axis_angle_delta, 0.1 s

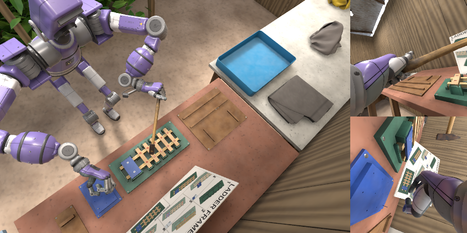R 699 -334 885, 70 -59 -41, 65 76 1, 7, tips 17 31 107, 18 64 108, 6 43 74, -10 40 66. L 596 161 887, 78 12 -62, -49 -49 -72, 0, tips 64 -96 79, 22 -37 62, 5 -41 52, -12 -41 47. Base. Camera 902 -226 1770, -23 37 -90, 75 65 8

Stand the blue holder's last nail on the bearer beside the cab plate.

right position: -0.5 -3.2 -2.9; rotation: 0.00 0.00 -1.00 2.0; gripper: 0.7; thumb: 0.0 0.0 0.0; index: 0.0 0.0 0.0; middle: 0.0 0.0 0.0; ring: 0.0 -0.1 0.0
left position: 0.0 0.0 0.1; rotation: -0.90 -0.44 0.05 1.1; thumb: 0.0 0.1 0.1; index: 0.0 -0.2 -0.3; middle: 0.0 -0.4 0.0; ring: 0.0 -0.1 -0.1
base: 0.0 0.0 0.0
